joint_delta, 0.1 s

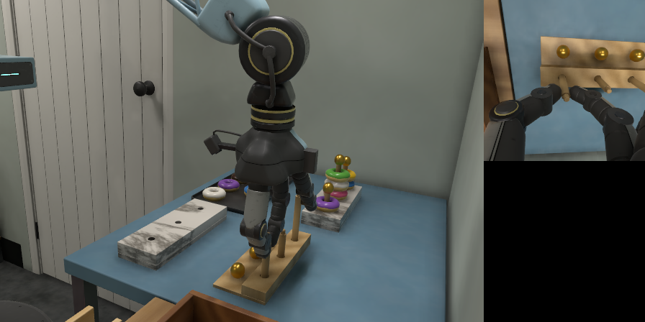R joints 22 64 25 67 -22 54 -77, 899 -109 88, 1 8 -100, 17 98 8, 9, tips 0 -16 176, 30 122 159, 0 16 178, -30 122 159. Torso joints 595. Camera 1001 -639 367, -26 92 -28, 96 28 5

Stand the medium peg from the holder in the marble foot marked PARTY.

R501488502505503507501491t500517491i500498502m500473486r500498502
